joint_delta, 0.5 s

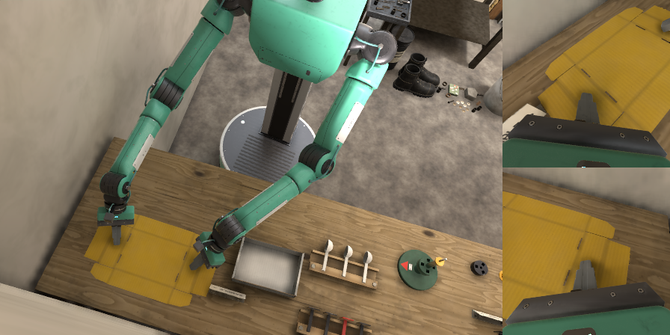R joints 50 17 -24 46 -139 51 -35, 882 -298 838, 63 21 -75, 50 -84 19, 0. L joints 54 -3 -41 43 -147 47 -20, 854 -25 838, 57 -35 -74, -68 -71 -19, 0. Torso joints 677. Base. Camera 1045 134 2097, -43 -9 -90, -39 92 9

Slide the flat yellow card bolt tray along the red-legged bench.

R350591526753523577534501 L392581438769454592622501 B500500500
